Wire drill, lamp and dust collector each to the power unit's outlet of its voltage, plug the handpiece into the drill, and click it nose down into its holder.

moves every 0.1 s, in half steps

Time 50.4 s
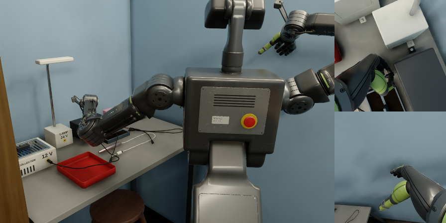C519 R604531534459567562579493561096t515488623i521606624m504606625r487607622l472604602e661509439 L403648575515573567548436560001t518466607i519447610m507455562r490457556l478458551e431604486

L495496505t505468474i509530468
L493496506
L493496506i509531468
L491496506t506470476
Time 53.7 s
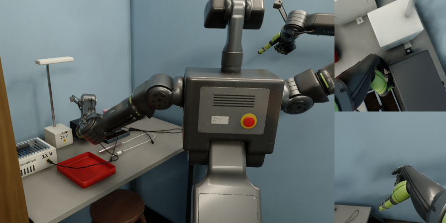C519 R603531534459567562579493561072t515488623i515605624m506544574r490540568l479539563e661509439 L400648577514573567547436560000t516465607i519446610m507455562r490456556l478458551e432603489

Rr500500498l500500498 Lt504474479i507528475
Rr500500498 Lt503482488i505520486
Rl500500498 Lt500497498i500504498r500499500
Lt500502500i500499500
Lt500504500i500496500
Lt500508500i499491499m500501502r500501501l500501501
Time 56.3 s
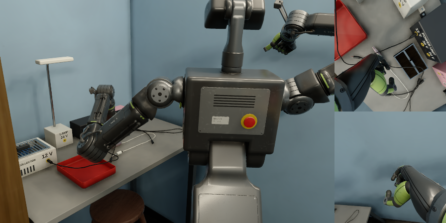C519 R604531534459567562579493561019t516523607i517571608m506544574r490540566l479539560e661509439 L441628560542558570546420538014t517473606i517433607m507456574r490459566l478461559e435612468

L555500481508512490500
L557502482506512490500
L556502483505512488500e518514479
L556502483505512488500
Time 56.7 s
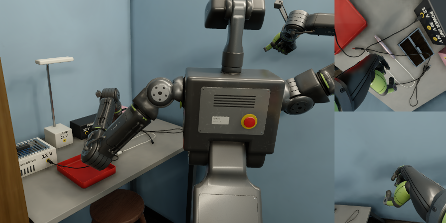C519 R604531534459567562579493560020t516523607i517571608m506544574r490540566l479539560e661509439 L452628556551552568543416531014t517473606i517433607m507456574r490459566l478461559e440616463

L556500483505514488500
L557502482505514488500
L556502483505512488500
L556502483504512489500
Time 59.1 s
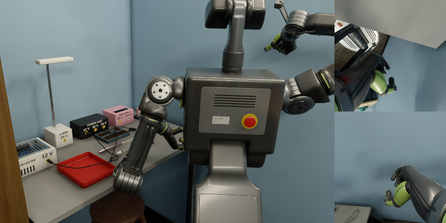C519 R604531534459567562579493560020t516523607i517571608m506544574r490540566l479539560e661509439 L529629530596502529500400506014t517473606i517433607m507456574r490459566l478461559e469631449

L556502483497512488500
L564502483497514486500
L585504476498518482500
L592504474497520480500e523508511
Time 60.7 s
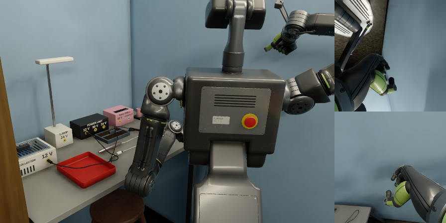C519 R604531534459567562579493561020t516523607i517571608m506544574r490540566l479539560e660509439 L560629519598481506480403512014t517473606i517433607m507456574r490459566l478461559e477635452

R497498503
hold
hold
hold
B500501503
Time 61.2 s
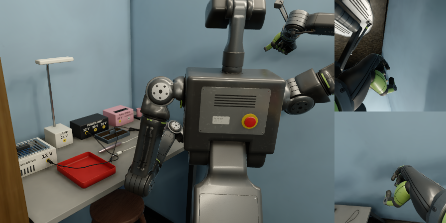C519 R604531534459567562579493561020t516523607i517571608m506544574r490540566l479539560e660509439 L560629520598480506479403512014t517473606i517433607m507456574r490459566l478461559e477635453

B500502509
L498498500 B500503516
B499504524
B499506531
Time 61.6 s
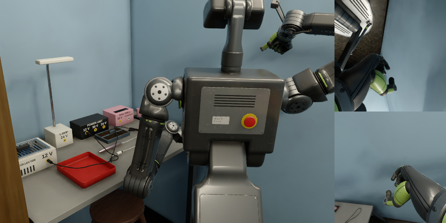C519 R600531536457567560577493563020t516523607i517571608m506544574r490540566l479539560e660509444 L557629520598480510479403512014t517473606i517433607m507456574r490459566l478461559e476635449

B499507538
B499508544
B498509550
B498511556
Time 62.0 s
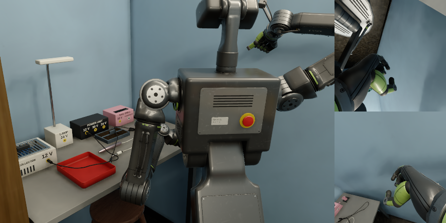C519 R587531541450567555569493572020t516523607i517571608m506544574r490540566l479539560e657509458 L546629520596480522478403509014t517473606i517433607m507456574r490459566l478461559e474635439

B498512562
B498512567
B497513571
B497514574
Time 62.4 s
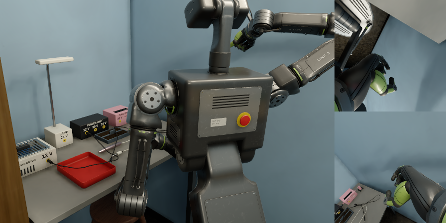C519 R561531547439567542551493586020t516523607i517571608m506544574r490540566l479539560e649509478 L526629517589480542476403504014t517473606i517433607m507456574r490459566l478461559e474635424

B497514577
B497515580
B497515581
B497515583
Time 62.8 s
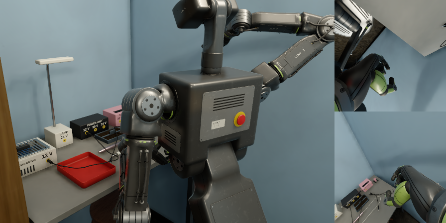C519 R533531546431567526529493595020t516523607i517571608m506544574r490540566l479539560e634509500 L505629508576480562476403498014t517473606i517433607m507456574r490459566l478461559e477635406

B497516584
B497516584
B497515582
B497515582
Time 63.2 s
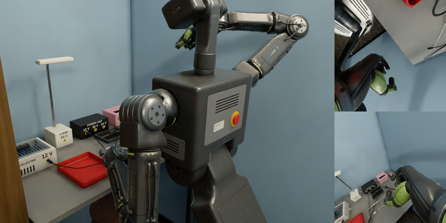C519 R503531537426567508504493600020t516523607i517571608m506544574r490540566l479539560e613509519 L486629494558480579477403492014t517473606i517433607m507456574r490459566l478461559e485635388

B497515578
B497514576
B497514573
B497513570
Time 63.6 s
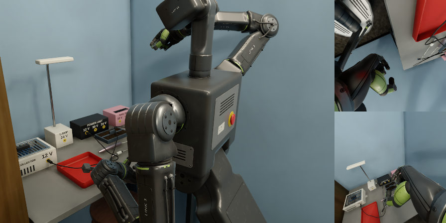C519 R480531523426567491481493598020t516523607i517571608m506544574r490540566l479539560e590509531 L473629477538480590480403487014t517473606i517433607m507456574r490459566l478461559e496635374

B498512565
B498511560
B498510553
B498509548
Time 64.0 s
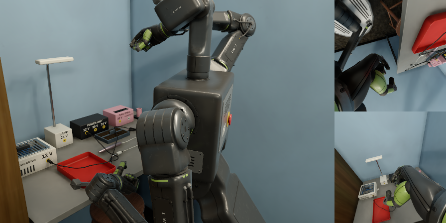C519 R463531509429567477464493593020t516523607i517571608m506544574r490540566l479539560e571509537 L465629462521480596483403484014t517473606i517433607m507456574r490459566l478461559e507635364

B499508542
B499506535
B499505528
B500504521
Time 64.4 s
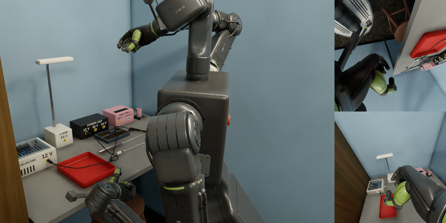C519 R455531498432567470453493588020t516523607i517571608m506544574r490540566l479539560e559509538 L462629453510480597484403482014t517473606i517433607m507456574r490459566l478461559e515635360

B500503513
B500501506
hold
hold
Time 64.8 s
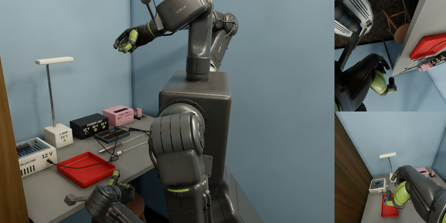C519 R453531496433567468451493587020t516523607i517571608m506544574r490540566l479539560e556509538 L461629450507480598485403481014t517473606i517433607m507456574r490459566l478461559e516635359

hold
hold
hold
hold
R495504497493500497500
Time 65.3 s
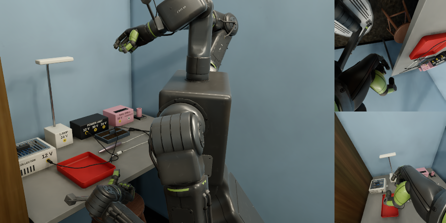C519 R453531496433567468451493587020t516523607i517571608m506544574r490540566l479539560e556509539 L461629451507480598485403481014t517473606i517433607m507456574r490459566l478461559e516635359

R492514494478500495500e497506507
R489524490461502493500e496510511
R486532485444504489500e494514520
R483536481427506487500e491520523
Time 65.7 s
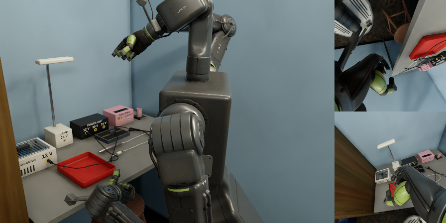C519 R452536493436557448454526585020t516523607i517571608m506544574r490540566l479539560e555511541 L461629451507480598485403481014t517473606i517433607m507456574r490459566l478461559e516635359

R480536478409510482500e490526527
R478530478394518478500e487532530
R472524484383526474500e483536533
R465518492374532470500e482540535
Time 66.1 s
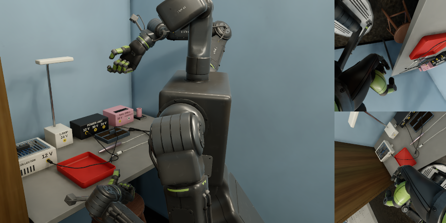C519 R447541489433520428471582550020t516523607i517571608m506544574r490540566l479539560e552517547 L461629451507480598485403481014t517473606i517433607m507456574r490459566l478461559e516635359

R458516506366540464500e480544536
R451520526363548459500e481546533
R443530546359554451500e479550534
R441548565360560449500
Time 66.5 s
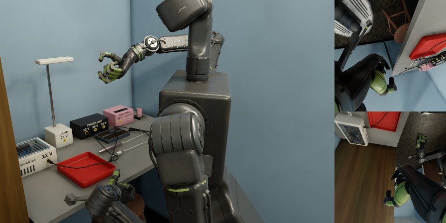C519 R436544495410481460501590456020t516523607i517571608m506544574r490540566l479539560e547527555 L461629451507480598485403481014t517473606i517433607m507456574r490459566l478461559e516635359

R445572579365564444500
R455594580375566441500
R469614577385566441500
R484630570398566442500
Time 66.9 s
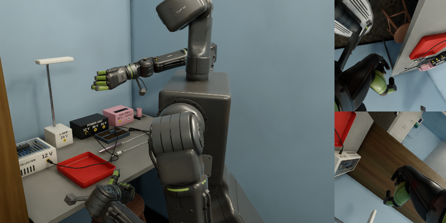C519 R426565516402513517485516402020t516523607i517571608m506544574r490540566l479539560e543538560 L461629451507480598485403481014t517473606i517433607m507456574r490459566l478461559e516635359

R499636558411562445500
R513632544424556450500
R521618530438550455500
R527598518454540462500
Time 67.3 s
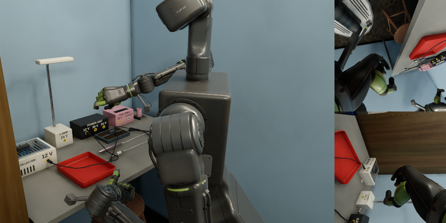C519 R430599528432566532439474425020t516523607i517571608m506544574r490540566l479539560e540547563 L461629451507480598485403481014t517473606i517433607m507456574r490459566l478461559e516635359

R525576509466530471500
R517546504479520482500
R508520500491510490500
R501504498
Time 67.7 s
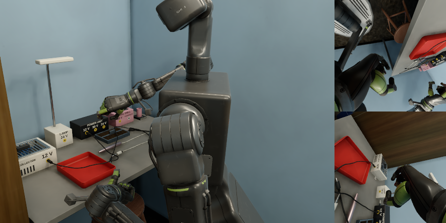C519 R434608529445578530427473438020t516523607i517571608m506544574r490540566l479539560e539549563 L461629451507480598485403481014t517473606i517433607m507456574r490459566l478461559e516635359

R500498498500500500500
hold
R500498498
R498498499
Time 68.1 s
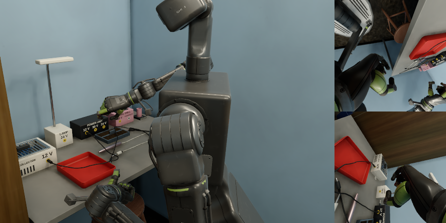C519 R434608529445578530427472438020t516523607i517571608m506544574r490540566l479539560e539549563 L461629451507480598485403481014t517473606i517433607m507456574r490459566l478461559e516635359

R492498500500502500500
R482498504498506500500
R471500509496512501500
R462500515494516499500
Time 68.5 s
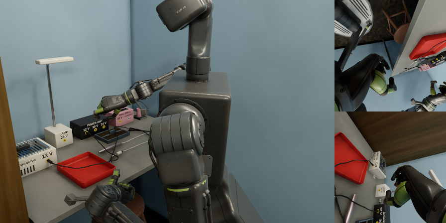C519 R430608530446578532424471442020t516523607i517571608m506544574r490540566l479539560e537553564 L461629451507480598485403481014t517473606i517433607m507456574r490459566l478461559e516635359

R457504518489520498500
R458512520486524493500
R462520523481526488500e470582497
R473528523475528483500e477594489
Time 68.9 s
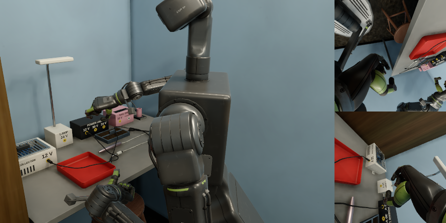C519 R421613536458585530412470462020t516523607i517571608m506544574r490540566l479539560e531568564 L461629451507480598485403481014t517473606i517433607m507456574r490459566l478461559e516635359

R487542522470528478500e481600480
R502552516465524473500e489604472
R516558508460520470500e496602464
R531560499455514467500e502598456
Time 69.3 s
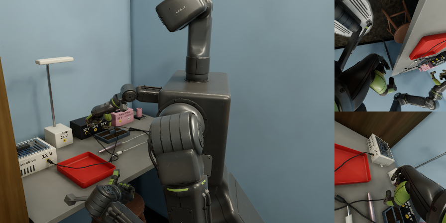C519 R424625538481598509403483485020t516523607i517571608m506544574r490540566l479539560e528591559 L461629451507480598485403481014t517473606i517433607m507456574r490459566l478461559e516635359

R541560492452508470500e507588451
R548554485453504474500e514580447
R551546482454500478500e514570447
R549536480457498483500e515558451
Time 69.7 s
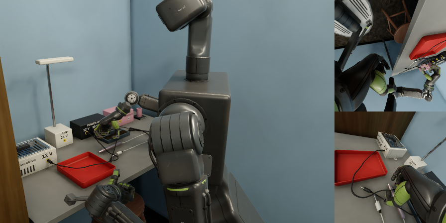C519 R435637534499596473400497491020t516523607i517571608m506544574r490540566l479539560e531608547 L461629451507480598485403481014t517473606i517433607m507456574r490459566l478461559e516635359

R543528482462498488500e515546457
R536520485471498492500e513532466
R526512490480498494500e509520477
R513504493e504510489
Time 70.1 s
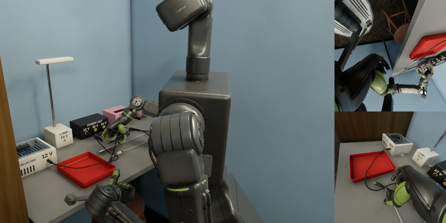C519 R443640531505589455401500490020t516523607i517571608m506544574r490540566l479539560e534616540 L461629451507480598485403481014t517473606i517433607m507456574r490459566l478461559e516635359

R503500497498500499500
hold
hold
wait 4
R501498498
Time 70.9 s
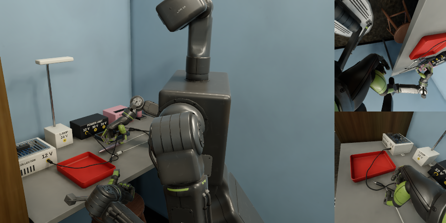C519 R443640531505589455401500490020t516523607i517571608m506544574r490540566l479539560e534617539 L461629451507480598485403481014t517473606i517433607m507456574r490459566l478461559e516635359

hold
hold
R498502492t500502500i500498500
R497508486t501504499i501497499l500500499
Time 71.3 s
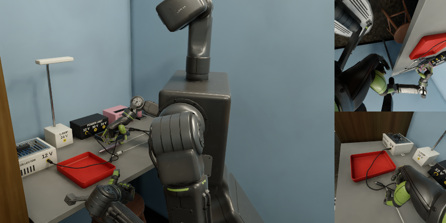C519 R443641530505589455401500490019t516523607i517571608m506544574r490540566l479539560e534617539 L461629451507480598485403481014t517473606i517433607m507456574r490459566l478461559e516635359

R493516477t501513496i502488495m500500498r500500498l500500498
R490522467t501504499i501495499m501500500r500500499l500500499
R489528462t501511496i502489496m500500498r500501498l500500498
R491532461498500500500t500494502i499505503m500500502r500500501l500500501
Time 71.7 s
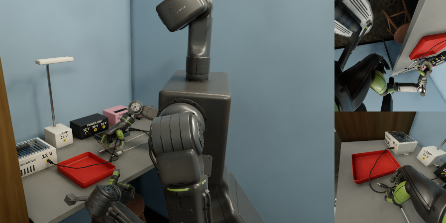C519 R441645525505589455401500490007t517531605i518563605m506543573r490540565l478539559e534620536 L461629451507480598485403481014t517473606i517433607m507456574r490459566l478461559e516635359

R493530469
R495526479
R497518488r500500501
R499512496
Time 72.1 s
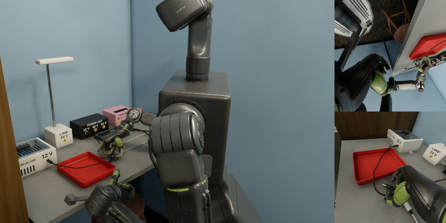C519 R440651519505589454401500490014t517526606i517567608m506543575r490540566l478539559e534622533 L461629451507480598485403481014t517473606i517433607m507456574r490459566l478461559e516635359

hold
R500500498
hold
hold
R500500498
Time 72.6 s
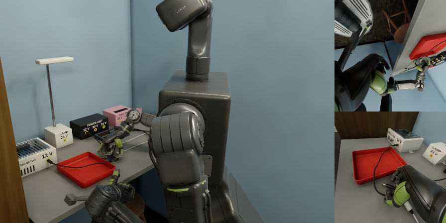C519 R440653519505589454401500490015t517526606i517568608m506543575r490540566l478539560e534622532 L461629451507480598485403481014t517473606i517433607m507456574r490459566l478461559e516635359

R500504498502502501500
R500508498
R500508498
R500510498l501500500
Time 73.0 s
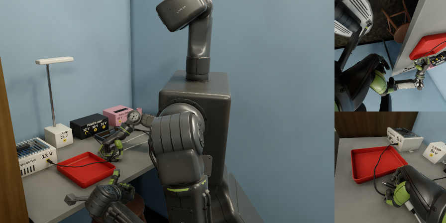C519 R440654519504589455400499491015t517526606i517568608m506543575r490540566l478539560e534623532 L461629451507480598485403481014t517473606i517433607m507456574r490459566l478461559e516635359

R499510496
R499508496
R500510498
R500498498
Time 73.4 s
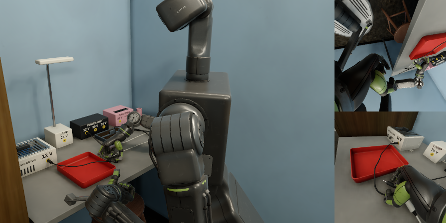C519 R440656519503589455400499491015t518526606i517568608m506543575r490540566l479539560e534623531 L461629451507480598485403481014t517473606i517433607m507456574r490459566l478461559e516635359

Rt499500501
R500498498l500499500
hold
hold
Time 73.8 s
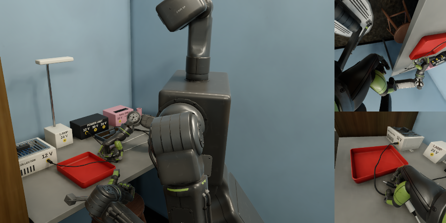C519 R440655519504589455400499491015t517526607i517568608m506543575r490540566l479539560e534623531 L461629451507480598485403481014t517473606i517433607m507456574r490459566l478461559e516635359

hold
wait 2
R500500498l501501500
Rt500505500i500495500l500501500
hold
